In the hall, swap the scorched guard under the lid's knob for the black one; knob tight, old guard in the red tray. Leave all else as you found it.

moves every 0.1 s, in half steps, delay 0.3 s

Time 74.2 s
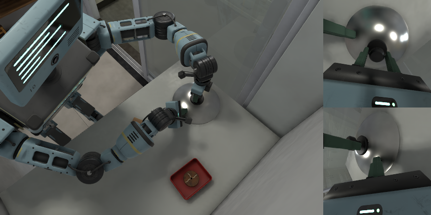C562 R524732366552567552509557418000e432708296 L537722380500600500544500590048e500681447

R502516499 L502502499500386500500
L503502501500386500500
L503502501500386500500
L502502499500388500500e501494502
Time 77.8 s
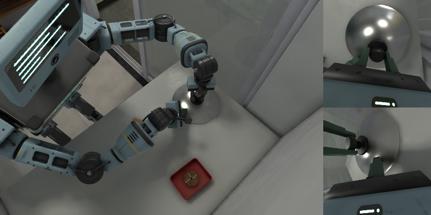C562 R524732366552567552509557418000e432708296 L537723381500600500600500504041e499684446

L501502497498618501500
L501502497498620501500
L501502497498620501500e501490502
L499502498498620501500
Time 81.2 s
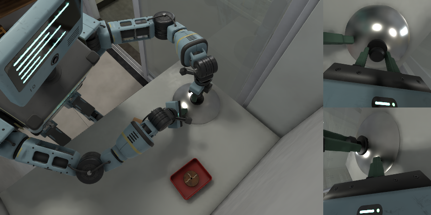C562 R524732366552567552509557418000e432708296 L538723380500600500558500582048e500681447

L502502499500386500500
L500502500500386500500e502496499
L500502500500386500500
L503500501500388500500
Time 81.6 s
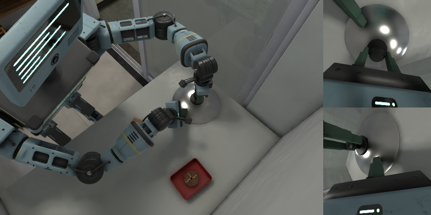C562 R524732366552567552509557418000e432708296 L538723380500600500483500598048e500681447

R500514500 L503500501501386502500
L502502499503386501500
L502502499502386499500
R500516500 L502502499502388499500
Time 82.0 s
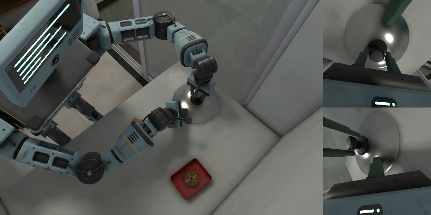C562 R524732366552567552509557418000e432708296 L537723380500600500414501552048e500681447

L500502500500388500500
L500502500500388500500e499498503
L500502500502386499500
L502500499502388499500
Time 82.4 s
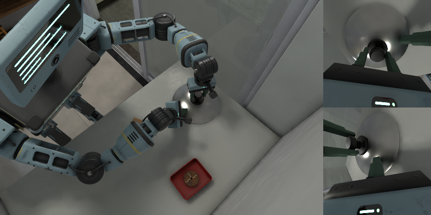C562 R524732366553567552509557418000e432708296 L538723380500600500405500469048e500682446

L502502499500386500500
L503500501500386500500
L503500501502386499500
L502502499503388501500e501498497
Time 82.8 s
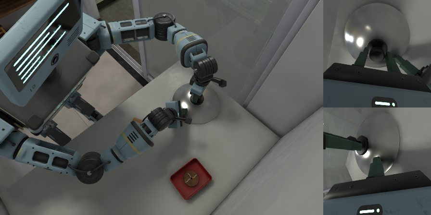C562 R524732366553567552509557418000e431708296 L537723380500600500460500408048e500683446

L500502500500388500500
L500502500502386499500
L502500499502386499500
L502502499500388500500
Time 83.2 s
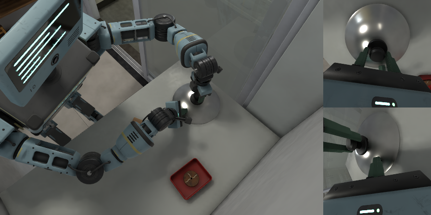C562 R524732366553567552509557418000e432708296 L538723380500600500543500409048e500683446

L503502501500390500500
L503502501500426500500
L502500499500470500500
hold
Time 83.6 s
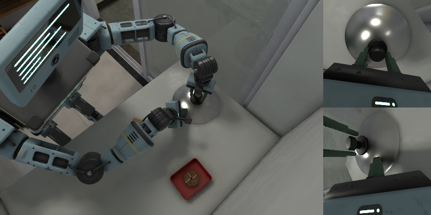C562 R524732366553567552509557418000e432708296 L537723380500600500596500473048e500684446

hold
L500502500501522502480
L500502500501546502500e500492500
L500502500500576500500
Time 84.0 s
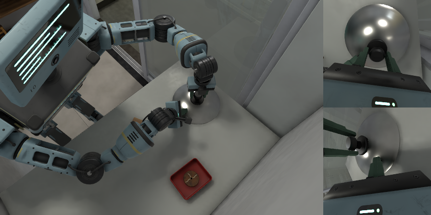C562 R524732366553567552509557418000e432708296 L538723380501600500600500506048e500685446

L500502500498600501500
L500502500498614501500
L500502500498618501500
L500502500498616501500
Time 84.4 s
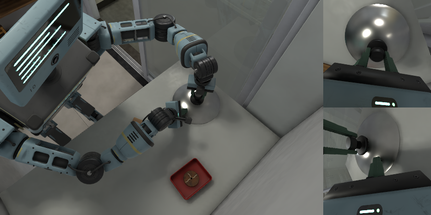C562 R524732366553567552509556418000e431708296 L538723380500600500598500483038e500684446

L500502500498616501500
L500502500498616501500e501492502
L500502500499618503500
L500502500499618503500
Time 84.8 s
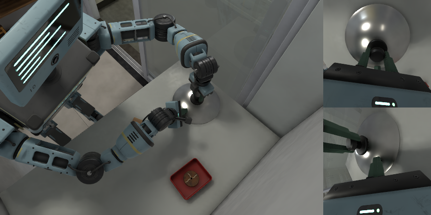C562 R524732366553567552509557418000e431708296 L538723380500600500542500409038e500683446

L500502500499616503500
L500502500499614503500
L500502500499612503500
L500502500499612503500
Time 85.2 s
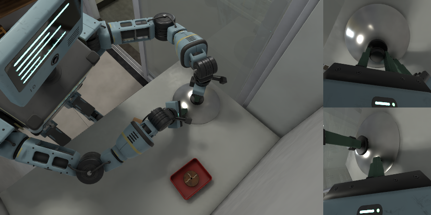C562 R524732366553567552509557418000e431708296 L538723380501600501458501409038e500682446

L500502500500612504500
L500502500500614504500e500494500
L500502500500614504500
L500502500500612504500
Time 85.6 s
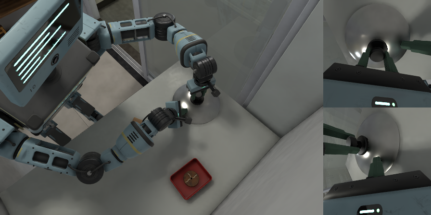C562 R524732366553567552509557418000e431708296 L538723380502600500404502472038e500682447

L500502500500614504500
L500502500500614504500
L500502500501614504500
L501502502501612504500e501494497
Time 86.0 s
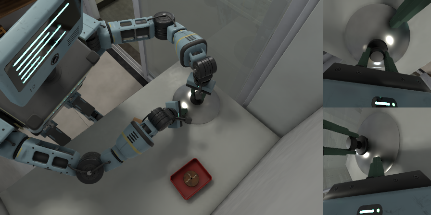C562 R524732366553567552509556418000e431708296 L538723380502600500410502544038e499682447

L500502500501614504500
L500502500501614502500
L500502500501614502500
L502502499501606502500
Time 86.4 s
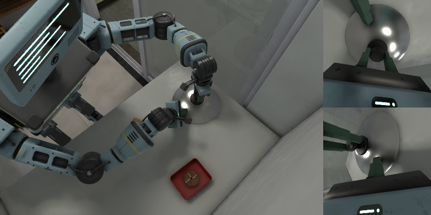C562 R524732366553567552509556418000e431708296 L537723380501600499485501599038e499681447

L502502499500566500500
L502502499500524500500
hold
hold
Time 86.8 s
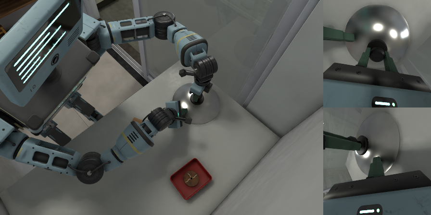C562 R524732366553567552509557418000e431708296 L537723380500600499555500583038e500681447

L502502499500478500510
L502502499502452499500e500494500
L502502499502422499500
L500500500500400500500
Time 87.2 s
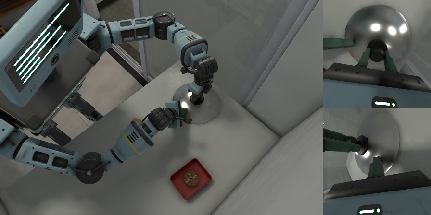C562 R524732366553567552509556418000e431708296 L537723380500600500571500571038e500681447

L501502502500390500500
L503500501500388500500
L503500501500388500500
L502502499503386501500
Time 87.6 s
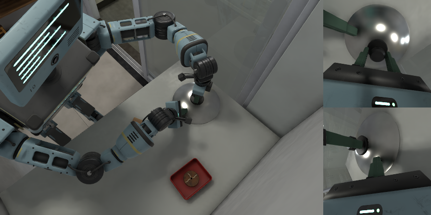C562 R524732366553567552509557418000e431708296 L537723380500600500524500597048e500681447

L502502499503386501500e501494497
L502502499500386500500
L501500502500386500500
L500502500502388499500
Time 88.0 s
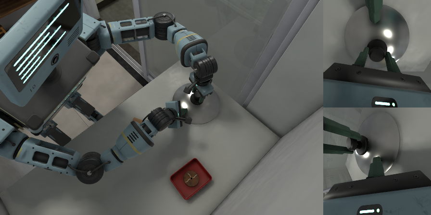C562 R524732366553567552509557418000e431708296 L537723380500600500452500588048e500682446

L502502499502386499500
L502502499502388499500
L503500501500386500500
L502500499500386500500
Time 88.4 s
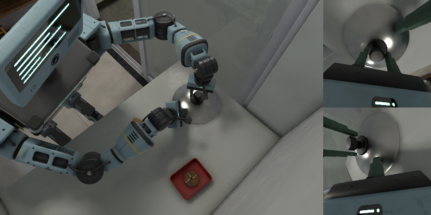C562 R524732366553567552509557418000e432708296 L537723380500600500402500521048e500682446

L500502500502386499500
L500502500502386499500e500498500
L502502499500388500500
L503500501500386500500
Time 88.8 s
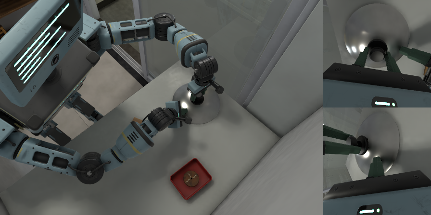C562 R524732366553567552509557418000e432708296 L538723380500600500426500433048e500683446

L502502499502386499500
L502502499502388499500
L500502500500388500500e502496499
L501502502500386500500
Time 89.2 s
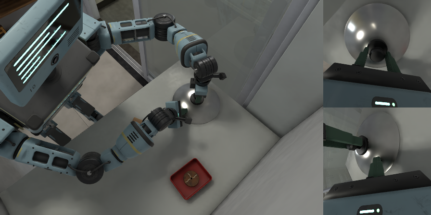C562 R524732366553567552509557418000e431708296 L537723380500600500502500400048e499683446

L503500501501388502500
L502500499501386502500
L502502499502390499500
L500502500502426499500
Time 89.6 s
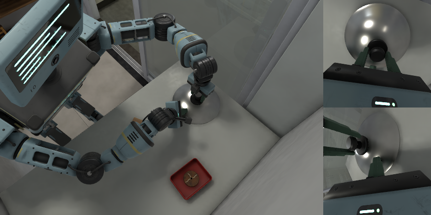C562 R524732366553567552509557418000e432708296 L537723380501600500576499435048e500683447

L500502500500470500500
hold
hold
L503500501500522500480
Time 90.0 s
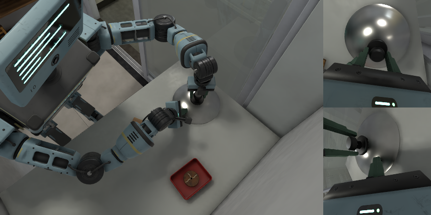C562 R524732366553567552509557418000e432708296 L537723380500600500600500503048e500684446

L504500500500546500500
L504500500500576500500
L502500499498600501500
L502500499499612503500
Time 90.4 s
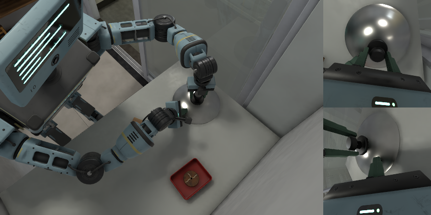C562 R524732366553567552509557418000e432708296 L537723380500600500600500504048e499684446

L502500499499614503500e500490500
L502500499498612501500
L502500499498614501500
L502500499499614503500
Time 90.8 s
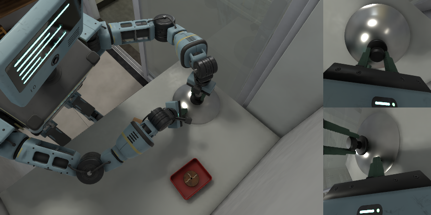C562 R524732366553567552509557418000e432708296 L538723380500600500577500436038e500684446

L502500499499614503500
L502500499499612503500
L502500499499614503500
L502502499499614503500
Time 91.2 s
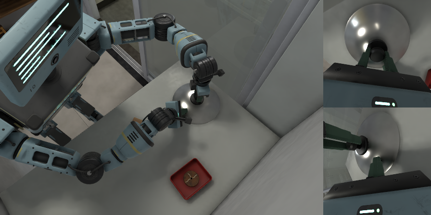C562 R524732366553567552509557418000e431708296 L538723380501600500503500400038e500683446

L502502499499614503500e501490502
L503502501499614503500
L503500501499614503500
L503500501499614503500
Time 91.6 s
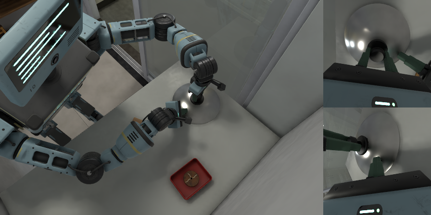C562 R524732366553567552509557418000e431708296 L538723380501600500427501431038e500683446

L503500501499612503500
L503500501499614503500
L503502501500612504500
L503502501500612504500
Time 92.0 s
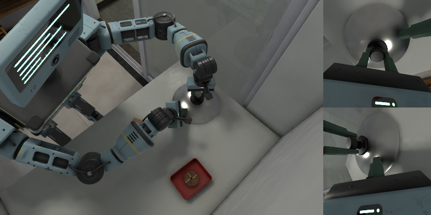C562 R524732366553567552509557418000e432708296 L538723380501600500400501500038e500682447

L503500501500614504500
L503500501501614502500e501492497
L503500501501614502500
L503500501501614502500
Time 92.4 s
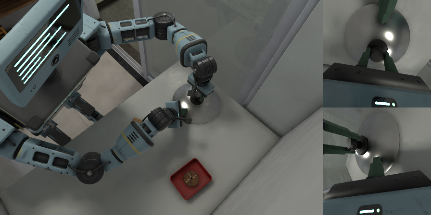C562 R524732366553567552509557418000e432708296 L538723380501600500442501581038e500682447

L503502501501612502500
L503502501501608502500
L502500499501574502500
L502500499501530502500
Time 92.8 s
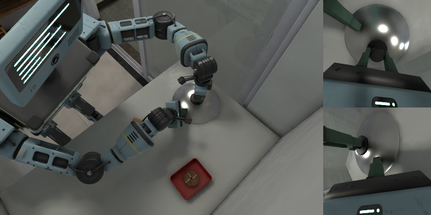C562 R524732366553567552509557418000e432708296 L538723380501600500524500597038e499681447

hold
hold
L502500499501478502510
L502500499501454502500
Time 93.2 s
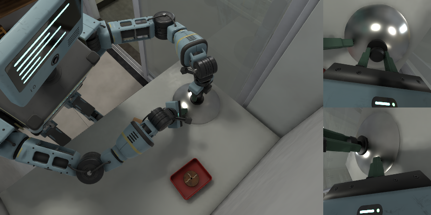C562 R524732366553567552509557418000e432708296 L538723380501600500570500571038e500681447

L502500499501422502500e500494500
L501502502503398501500
L501500502502388499500
L500502500500386500500
